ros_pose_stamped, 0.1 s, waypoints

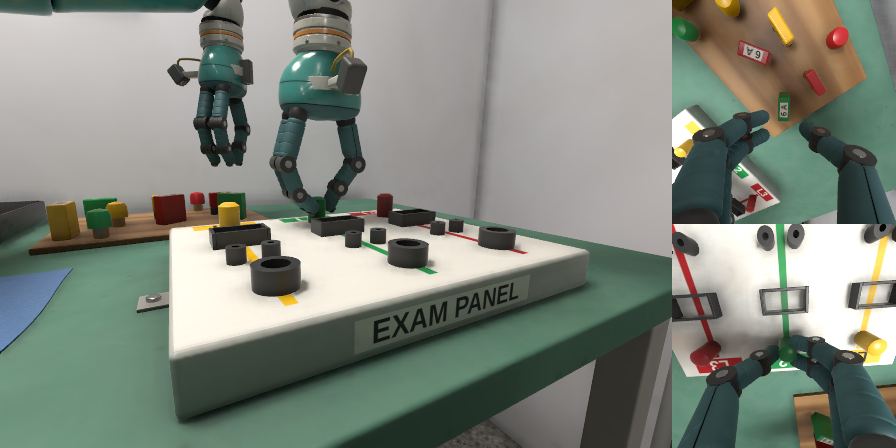R 518 128 58, 2 4 -100, -66 76 2, 8, tips 0 -12 145, 12 14 146, -12 13 146. L 618 303 108, 0 0 -100, 99 10 0, 32, tips 0 26 146, 12 -24 147, -12 -24 147. Base. Head 14 12. Camera 178 23 101, 95 24 -20, 25 -97 0
right_pose: {position: {x: 0.5178, y: 0.1283, z: 0.0578}, orientation: {x: -0.350, y: 0.937, z: 0.013, w: 0.014}}
right_gripper: {position: 0.0083}
right_thumb: {thumb_x: 0.0000, thumb_y: -0.0118, thumb_z: 0.1451}
right_index: {index_x: 0.0115, index_y: 0.0139, index_z: 0.1459}
right_middle: {middle_x: -0.0115, middle_y: 0.0133, middle_z: 0.1457}
left_pose: {position: {x: 0.6179, y: 0.3035, z: 0.1084}, orientation: {x: 0.670, y: 0.742, z: 0.000, w: 0.001}}
left_gripper: {position: 0.0323}
left_thumb: {thumb_x: 0.0000, thumb_y: 0.0255, thumb_z: 0.1458}
left_index: {index_x: 0.0115, index_y: -0.0241, index_z: 0.1466}
left_middle: {middle_x: -0.0115, middle_y: -0.0236, middle_z: 0.1466}
base: {forward: 0.0000, left: 0.0000, turn_left: 0.000}
head: {pan: 0.249, tilt: 0.202}

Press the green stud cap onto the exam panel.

right_pose: {position: {x: 0.5178, y: 0.1283, z: 0.0478}, orientation: {x: -0.350, y: 0.937, z: 0.015, w: 0.010}}
right_gripper: {position: 0.0000}
right_thumb: {thumb_x: 0.0000, thumb_y: 0.0163, thumb_z: 0.1285}
right_index: {index_x: 0.0115, index_y: -0.0085, index_z: 0.1353}
right_middle: {middle_x: -0.0115, middle_y: -0.0101, middle_z: 0.1342}
left_pose: {position: {x: 0.6183, y: 0.3036, z: 0.1079}, orientation: {x: 0.670, y: 0.742, z: 0.000, w: 0.000}}
left_gripper: {position: 0.0330}
left_thumb: {thumb_x: 0.0000, thumb_y: 0.0256, thumb_z: 0.1458}
left_index: {index_x: 0.0115, index_y: -0.0245, index_z: 0.1466}
left_middle: {middle_x: -0.0115, middle_y: -0.0237, middle_z: 0.1465}
head: {pan: 0.247, tilt: 0.202}
